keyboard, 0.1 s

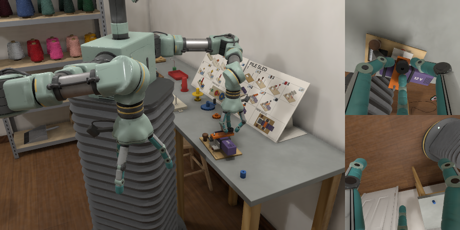R -103 442 613, 0 100 0, 37 0 93, 142, tips 0 -82 147, 71 41 147, -71 41 147. L 234 633 1151, 0 100 0, 90 0 -44, 36, tips 0 26 146, 23 -13 146, -23 -13 146. Base. Camera 732, -1 44 90, 100 3 0

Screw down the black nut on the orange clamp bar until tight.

L> q13
